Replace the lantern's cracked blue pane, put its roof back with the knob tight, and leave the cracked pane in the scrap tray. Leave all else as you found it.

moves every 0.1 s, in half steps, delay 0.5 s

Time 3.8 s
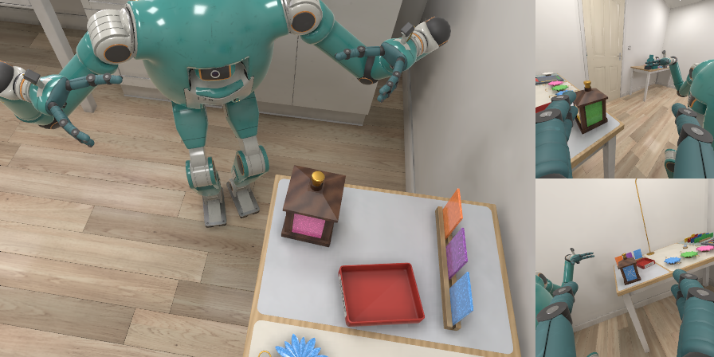C555 R417666408594507468467524409126t500425646i512574647m488574647e352728463 L559671436416507447447499585126t500575645i512426647m488426647e588728503

B501506493
B500503497
hold
hold
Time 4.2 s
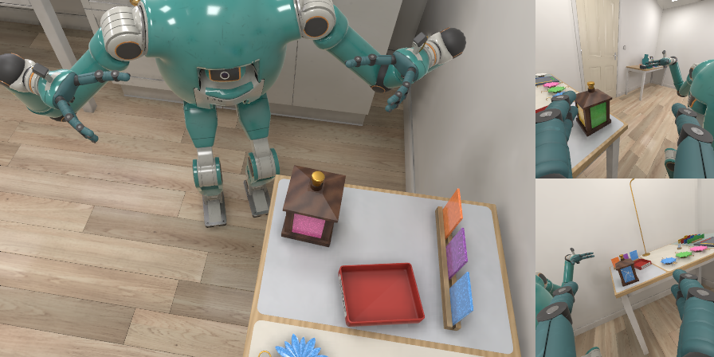C555 R419667410593507463462525411126t500425646i512574647m488574647e357728468 L562671430413507451451499587126t500575645i512426647m488426647e594728497

hold
hold
R508508486488498507500 L493496488498502488500t500498500i500502500m500502500
R515520469473496517500 L482490471496504472500t500490500i500510500m500510500
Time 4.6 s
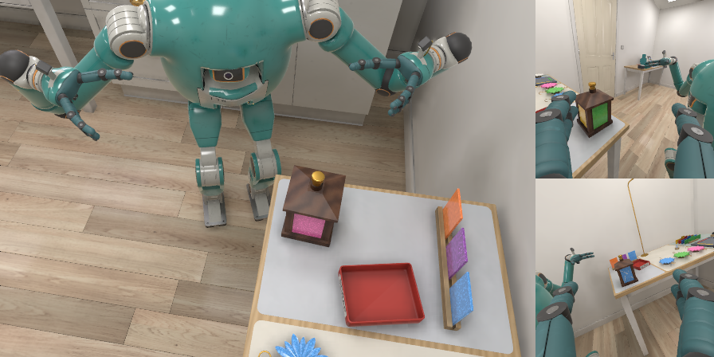C555 R420666411592507461460524412126t500425646i512574647m488574647e359728470 L563671428412507453453499588126t500575645i512426647m488426647e597728494

R526534447454492528500 L467480448494508451500t500488500i500512500m500512500
R535544431438490536500 L455476431491510434500t500489500i500511500m500511500
R542544427433488539500 L451474424490516428500t500492500i500511500m500511500
R543542433434486541500 L451476424491518430500t500494500i500511500m500511500
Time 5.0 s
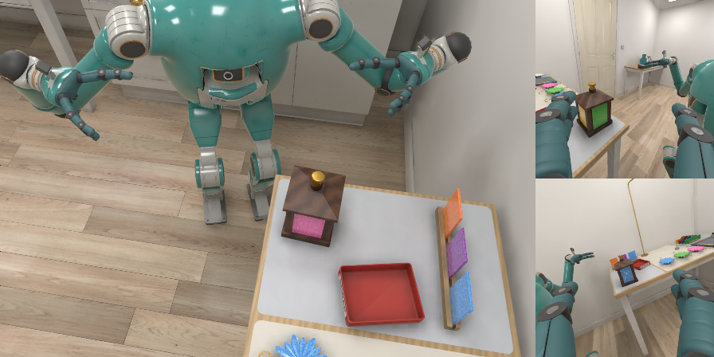C555 R420667410592507461460523411126t500425646i512574647m488574647e359728469 L563671428412507453453500588126t500575645i512426647m488426647e598727493

R537532448442488536500 L459480434495518441500t500494500i500511500m500511500
R532524462454490528500e520502462 L467486448497516454500t500494500i500511500m500511500
R529518470461490524500e518502467 L473488455498516460500t500493500i500511500m500511500
R528518471464490522500e515498469 L474490457499516462500t500493500i500511500m500511500
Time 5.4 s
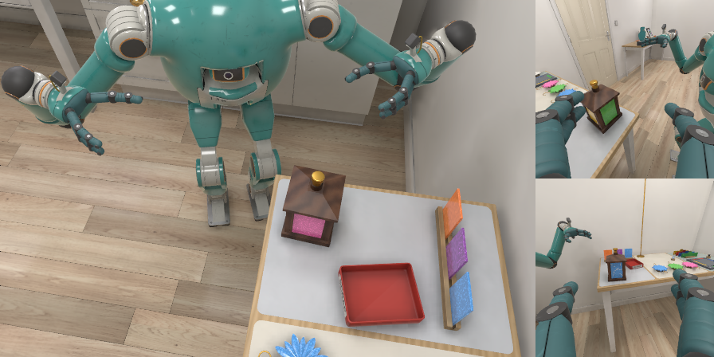C555 R426674398592513463466481408126t500425646i512574647m488574647e365731457 L555668416418539458464521591106t500562646i512439647m488439647e611704478

R529516470462490523500e512496468 L472490454500518463500t500492500i500511500m500511500e462450407
R531516474461488524500e512494468 L467492452503520464500t500491500i500512500m500512500
R534514475461486524500 L466492450504522461500t500491500i500512500m500512500
R537512475459484525500 L465490449505524459500t500491500i500505500m500505500
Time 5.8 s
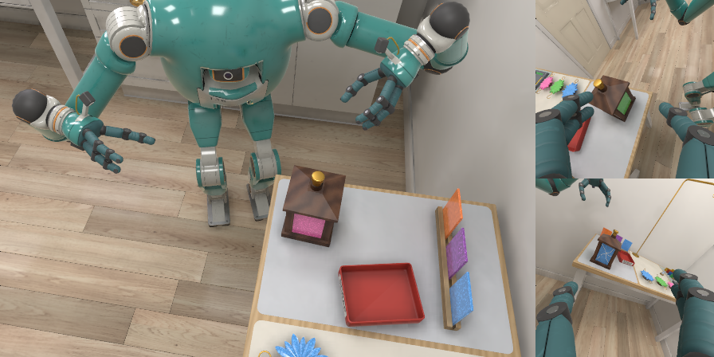C555 R433680389591520464481443420126t500425646i512574647m488574647e368731450 L548665404433566466486534593089t500556646i512450647m488450647e614681467

R542512477455482527500 L463492445508528457500t500491500i500505500m500505500
R544512476454482528500e506492478 L459492442510530456500t500489500e417428427
R549510478450478530500e515482457 L458502441513530457500t500498499i500503499m500503499e420408450
R557508480446474534500e520478446 L460512440514532456500t500489497i500511497m500511497e415404462
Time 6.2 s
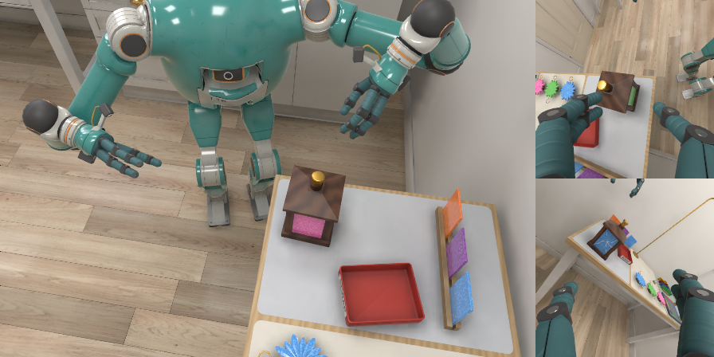C555 R441684382590526466502419442126t500425646i512574647m488574647e372730441 L542664393453585477512533594064t500546646i512465647m488465647e604666443

R566506482442470536500e523472442 L468528447514528463500t500497500i500501500m500501500e425428471
R572502486439466538500e524462439 L481536469506516478500t500485497i500509498m500509498e462462489
R580500492437462539500e529458436 L494540489501506493500t500499501i500496501m500496501e496490502
R586496498437458539500e536452432 L502528499t500501501i500496501m500496501e511498508
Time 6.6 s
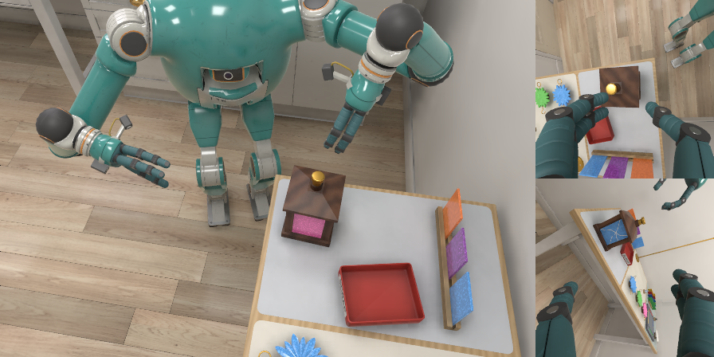C555 R450687377589533468525407473126t500425646i512574647m488574647e375727433 L534662382478597490540518590047t500534646i512471647m488471647e586650427

R586490503439456538500e544446430 L502512499e508496507
R586486507441454537500e553442430 L500506500
R592482513442450536500e563436431 Lt500501500
R597480520445448537500e574432435
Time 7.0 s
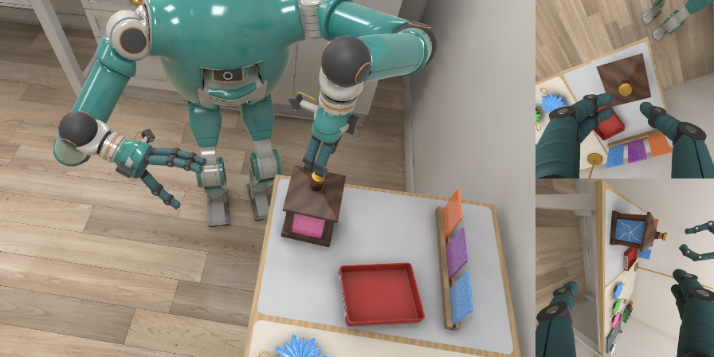C555 R464689373585544472550416522126t500425646i512574647m488574647e380719420 L529669373500600501556499583031t500525644i512477645m488477645e576641423

R598484521448450533500e580432442 L500500500
R598496517456456529500e585448456
R587512509469468522500
R569526501482482512500
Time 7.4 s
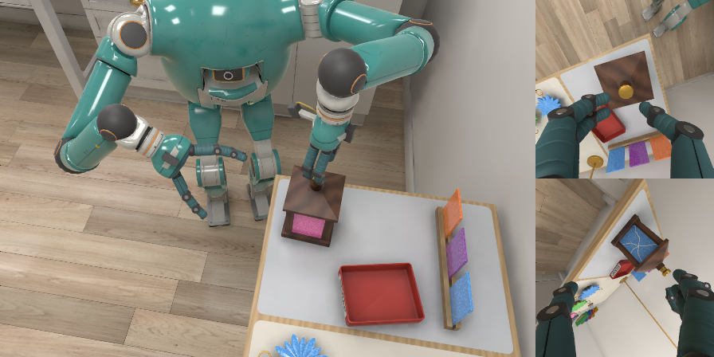C555 R480687374580555476555448565126t500425646i512574647m488574647e388711408 L529672373500600500557500582039t500529646i512472647m488472647e577640424

R545528496493492504500
R523520496
R510508497
R502504499
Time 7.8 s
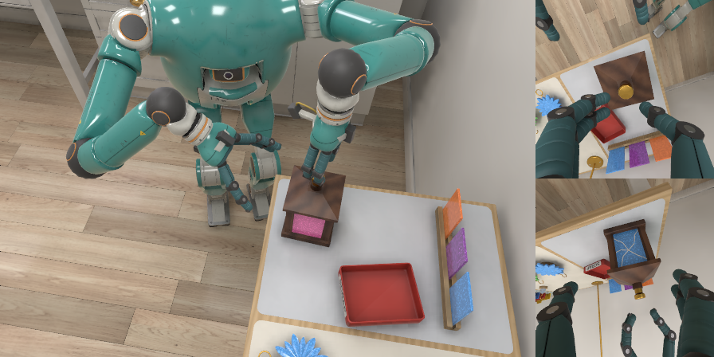C555 R503685378572567481531494595126t500425646i512574647m488574647e408696395 L529672373500600500557500582040t500529646i512472647m488472647e577640424

R500502500
hold
hold
hold
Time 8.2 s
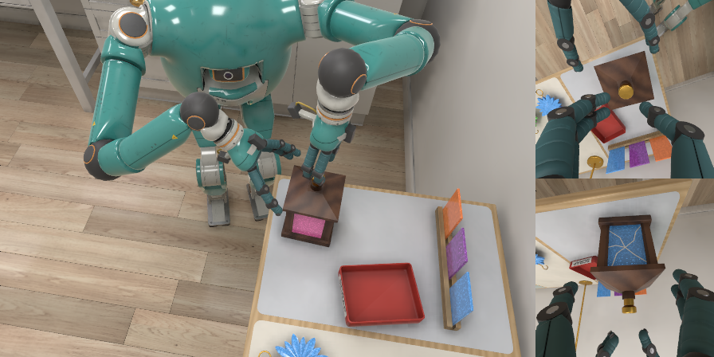C555 R512690377570569482525500597126t500425646i512574647m488574647e413696394 L529672373500600500557500582040t500529646i512472647m488472647e577640424

R514514501 L497510504t500495500i500505500m500505500
R529528502 L497522506e507498505
R536536499 L497538506t500495500i500505500m500505500e511498508
R536534494 L497546506500500500500t500495500i500505500m500505500e512504505
R527524494 L496542505t500495500i500505500m500505500e510512501
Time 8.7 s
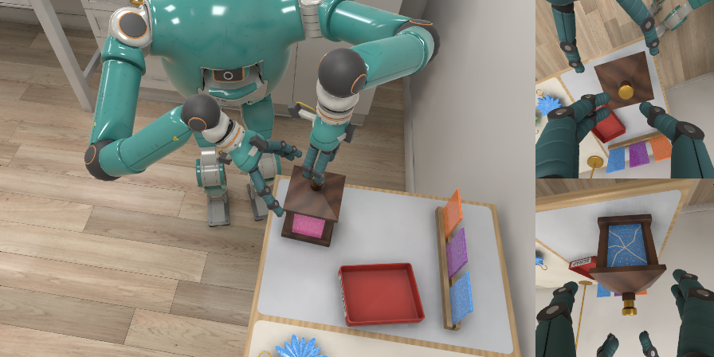C555 R512690377571568482525500597126t500425646i512574647m488574647e413697395 L529672373500600500557500582040t500529646i512472647m488472647e577640424

R514514497 L499530503t500495500i500505500m500505500e506512499
R506506499 L500516500t500495500i500505500m500505500
Lt500495500i500505500m500505500
R500500500 Lt500494498i500504499m500505499
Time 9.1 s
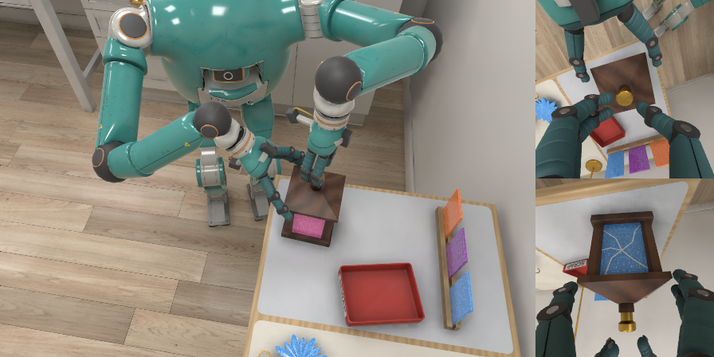C555 R519697377571568482525500597126t500425646i512574647m488574647e417700395 L528679375500600500557500582029t500523646i512477647m488477647e579641425

Lt500483493i500512495m500513495
Lt500473486i500520491m500520491
Lt500472485i500522490m500522490
Lt500471485i500522491m500523490
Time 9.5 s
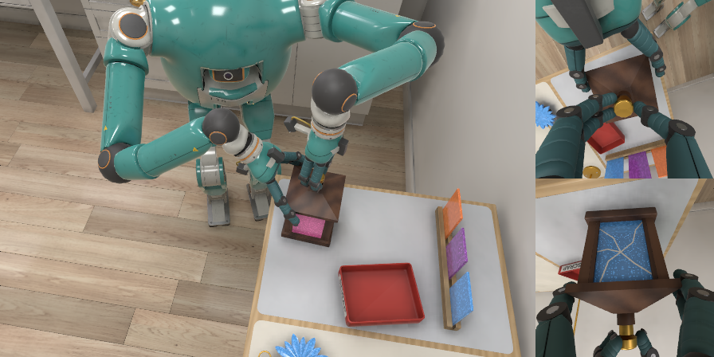C555 R521699376571568482525500597126t500425645i512574647m488574647e419701396 L528683375500600500557500582021t500520646i512481647m488481647e580643426

hold
Rt500504500i500496500m500496500
Rt500505500i500495500m500495500
Rt500505500i500495500
Rt500504500i500495500m500496500
Rt500504500i500495500m500496500
Rt500499500i500500499m500496500 L500500500500498500500
Ri500502500m500496500 L500500500500494500500
Ri500502500m500496499 L500500500500476500500
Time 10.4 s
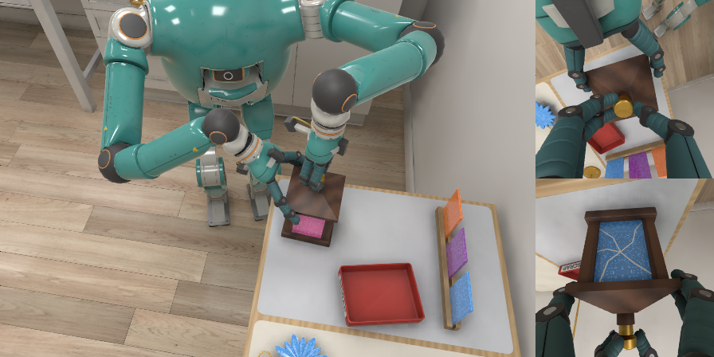C555 R521699376571568482525500597120t500431645i512568647m488567647e419701396 L528683375500600500557500582017t500517645i512484646m488483646e580643426

Rt500513503i500489502m500493501 L500500500500452500500
Rt500528504i500478503m500484503 L498500501500422500500
Rt500538503i500471503m500475504 L498500501500396500500
Ri500476502m500472503 L497500499500384500500e497486504
Rt500534501i500476502m500470502 L497500499500382500500
L497500499500382500500
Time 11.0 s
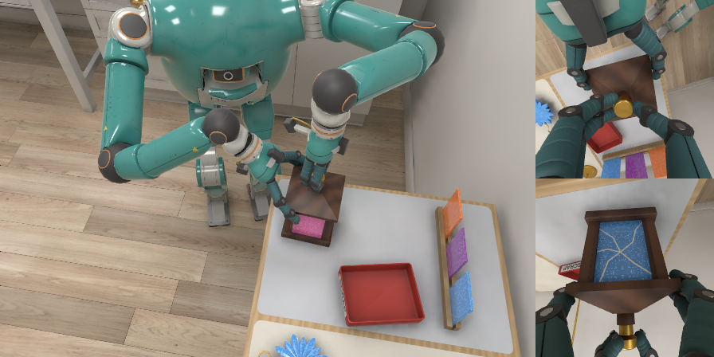C555 R521699376571568482525500597121t500429645i512569646m488564647e419701396 L528683375500600500550500586017t500517645i512484646m488483646e580643426

L497500499500382500500e496484505
L499500498498382501500
L499500498498382501500
L499500498498382501500e496484505
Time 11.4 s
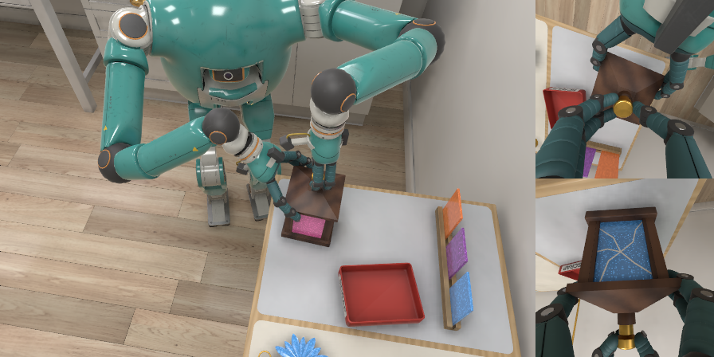C555 R521699376571568482525500597110t500435646i512561647m488564647e419700396 L528683375500600500473500596017t500517645i512484646m488483646e580640426

L499500498500384500500
L499500498498382501500
L501500497498382501500
L501500497499382503500e497482506
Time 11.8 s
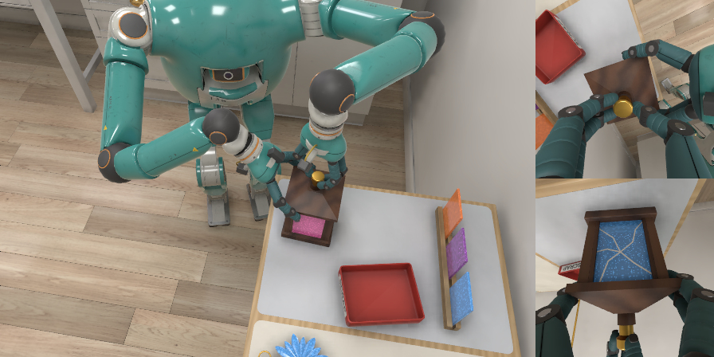C555 R521699376571568482525499597110t500435646i512560646m488564647e419701396 L527683375500600500409500541017t500517645i512483646m488483646e579637427

L501500497499382503500
L501500497498382501500
L501500497500382500500
L502500499500382500500e493480508
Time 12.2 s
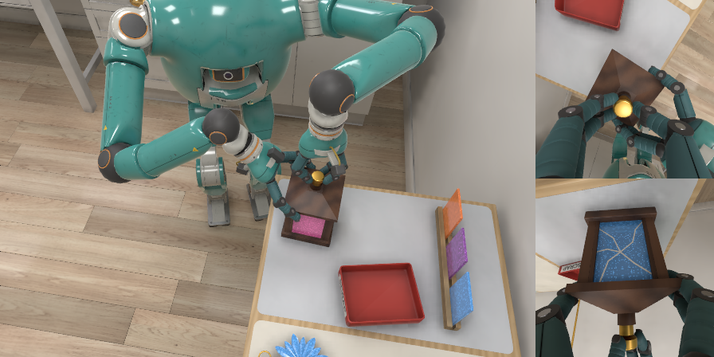C555 R521699376571568482525499597110t500435645i512560646m488564647e419701396 L527683374501600500405501467017t500517645i512483646m488483646e578635428

L502500499498382501500
L502498499498384501500
L502498499498382501500
L502500499498382501500e493478508
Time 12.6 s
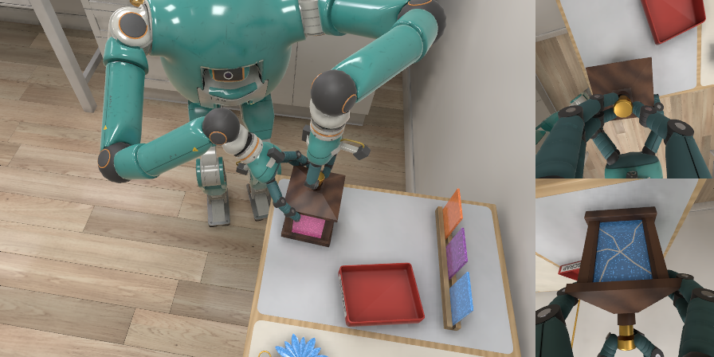C555 R521699376571568482525500597110t500435645i512560646m488564647e419701396 L528683374500600500474500403017t500517645i512483646m488483646e577631429

L500498500500382500500
L500498500500382500500
L501498502498382501500
L501498502497382499500e490478510
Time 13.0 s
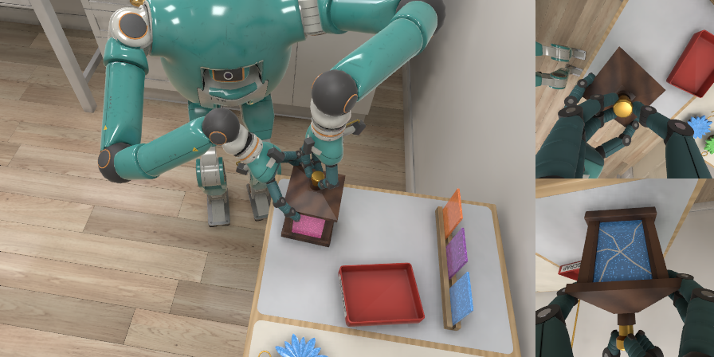C555 R521699376571568482525499597110t500435645i512560646m488564647e419701396 L528683374500600500548500412017t500517645i512483646m488483646e577628431

L500498500500390500500
L500498500500430500500
L500498500500474500500
hold
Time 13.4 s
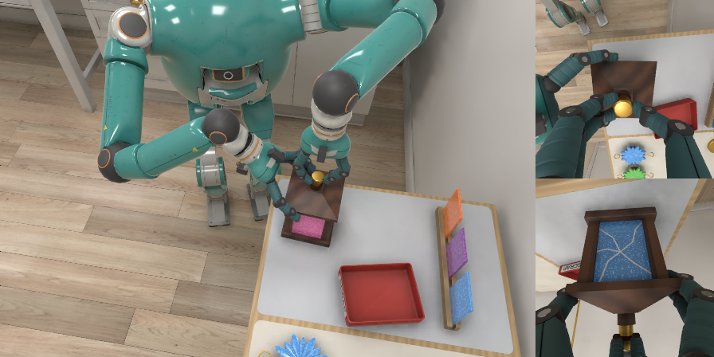C555 R521699376571568482525499597110t500435645i512560646m488564647e419701396 L528683374500600501600500491017t500517645i512483646m488483646e575623433

hold
L500498500500504500500t500478490i500517493m500518493
L500498500499516498500t500492497i500506498m500506498
L499498498499556498500t500501500i500499500m500499500
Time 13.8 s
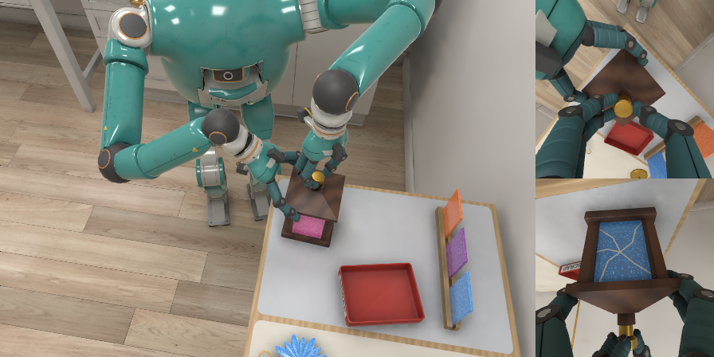C555 R521699376571568482525499597110t500435645i512560646m488563647e419701396 L528683375500600500587500550017t500517645i512483646m488483646e574621434

L499500498500598500500t500502500i500498500m500498500
L499500498500618500500t500503500i500497500m500497500e508516493
L500500500502620499500i500497500m500497500
L500500500501620497500
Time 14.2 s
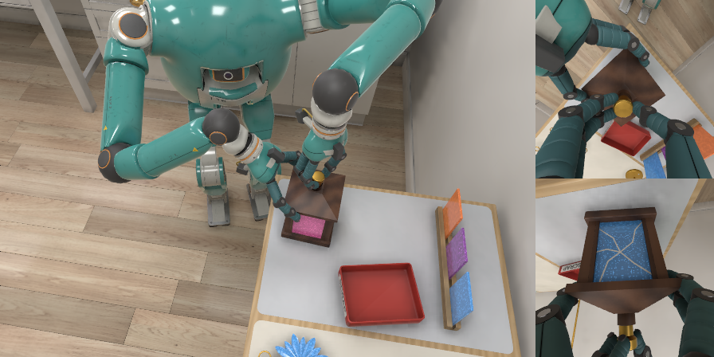C555 R521699376571568482525499597110t500435645i512560646m488563647e419701396 L528683375500600500587500550017t500518645i512483646m488483646e574621434

L499502498501622497500
L499502498502622499500m500499500
L497500499500622500500t500501500m500499500e505514493
L498500501500620500500
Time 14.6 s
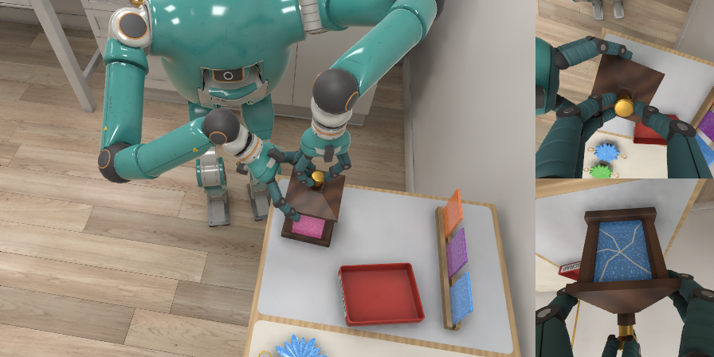C555 R521699376571568482526499597110t500435645i512560646m488563647e419701396 L528683374500600500598500482024t500521646i512480647m488481647e575624432

L498500501499622498500
L500502500501622497500
L498500501502620499500e502512495
L498500501502622499500
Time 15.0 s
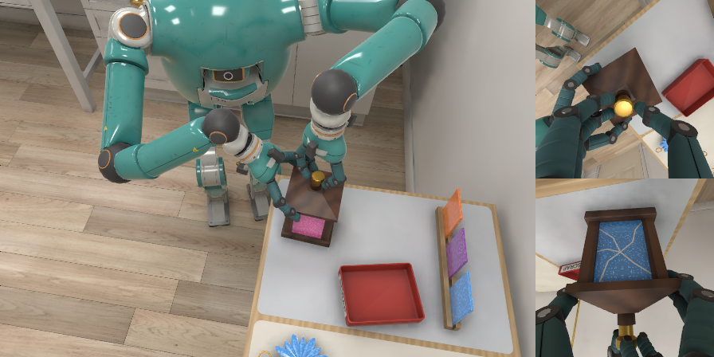C555 R521699376571568482526499597110t500435645i512560646m488563647e419701396 L528683374500600500557500418026t500522646i512479647m488479647e577628431

L498500501500622500500
L498500501500622500500
L499500503499620498500
L499500503501620497500e503512496
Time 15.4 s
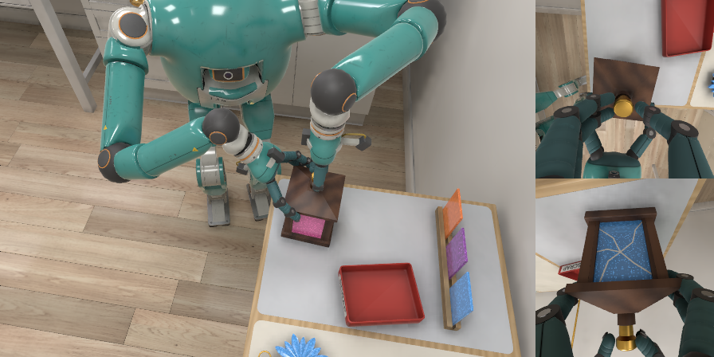C555 R521699376571568482525499597110t500435645i512560646m488563647e419701396 L528683374500600500471500404027t500523646i512479647m488478647e578631429

L501500502502620499500
L501500502502622499500
L501502502500622500500e503510496
L501500502500622500500
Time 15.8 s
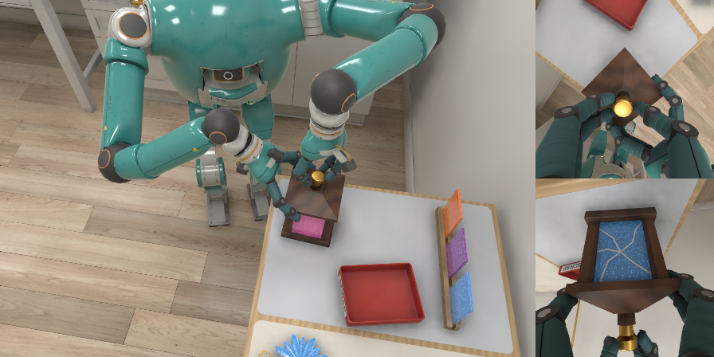C555 R521699376571568482525499597110t500435645i512560646m488564647e419701396 L527683374500600500404500474027t500523646i512479647m488478647e579636428

L503500501500622500500
L502502499501622497500
L500500500501620497500e501510497
L500500500502620499500
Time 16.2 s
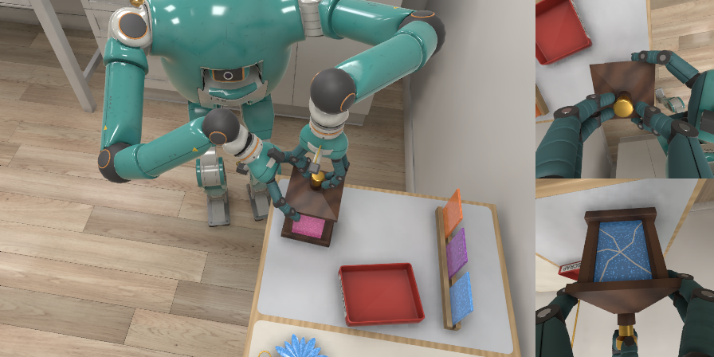C555 R521699376571568482525499597110t500435645i512560646m488564647e419701396 L527683375500600500413500549027t500523646i512479647m488478647e579638427

L503498501502614499500
L502500499500572500500
L500500500500526500500
L500500500
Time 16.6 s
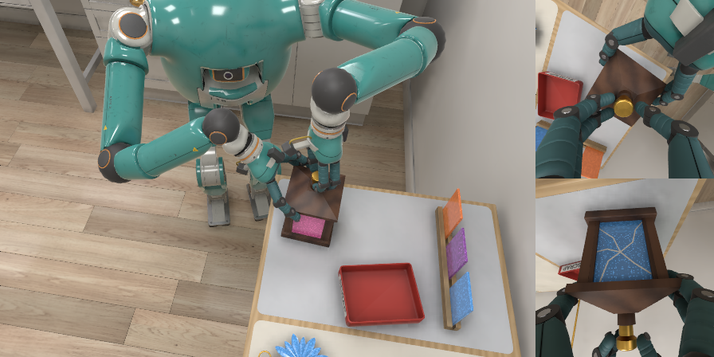C555 R521699376571568482525499597110t500435645i512560646m488564647e419701396 L528683375501600500495500600027t500523646i512479647m488478647e580641426

L500500500500500500500
hold
Lt500496500i500505500m500504500
L500500500500498500500t500495500m500505500
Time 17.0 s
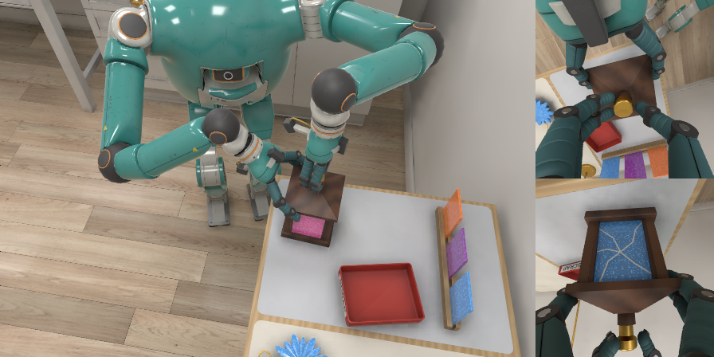C555 R521699376571568482525499597110t500435645i512560646m488564647e419701396 L528683375500600500555500583027t500523646i512479647m488478647e580643425

L500500500500496500500t500495500i500505500m500505500
L500500500500486500500t500499500i500501500m500502500
L500500500500468500500t500495498i500504498m500503498
L498502501501432502500t500491496i500507497m500507497e499490503
L498500501499400503500t500488495i500510496m500510496
L498500501498384501500i500509497m500509497
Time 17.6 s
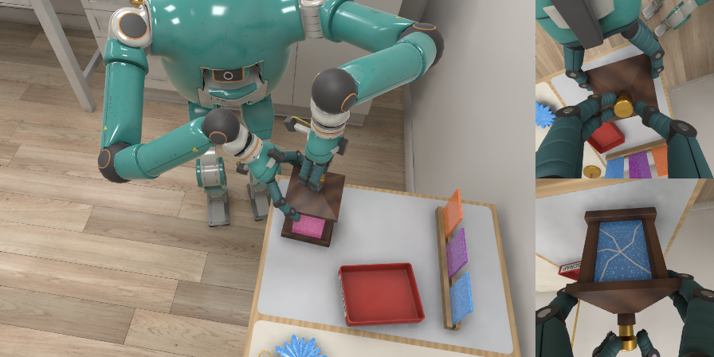C555 R521699376571568482525499597110t500435645i512560646m488564647e419701396 L528683375500600500557500582023t500520646i512481647m488480647e580643425

L497500499500380500500e495484503
L499498498500380500500
L499498498500380500500
L499498498499380503500e498484505
